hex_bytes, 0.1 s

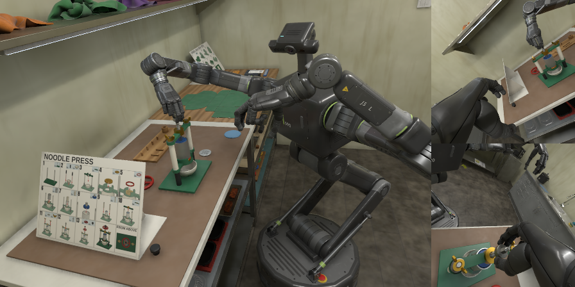R -198 451 1060, 0 100 1, 54 1 -84, 23, tips 15 27 124, 24 65 125, 6 65 125, -10 40 64, -21 39 57. L 72 352 701, -29 95 7, 93 30 -24, 66, tips 15 -6 124, 24 -87 125, 7 -88 125, -10 -41 66, -21 -39 60. Base. Camera 736, -5 48 88, 99 10 0

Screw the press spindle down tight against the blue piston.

800800800806808A8AE8A8008008008008008008008008008017FF7F08008008008088027FB8008008004F5800800800800800800800800800800800800800800800800800800
